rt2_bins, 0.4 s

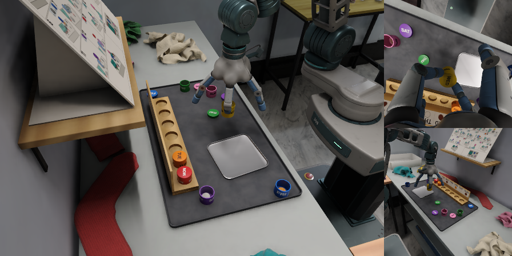R 460 -78 126, 0 0 -100, 45 89 0, 32, tips 0 -25 156, 97 0 156, 0 26 157, -99 0 155. Base. Camera 746 526 650, -20 -70 -69, -96 28 -1

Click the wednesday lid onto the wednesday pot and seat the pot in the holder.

0 193 142 137 128 129 138 228 128 128 128 128 128 128 128 128 128 128 128 128 128 128 128
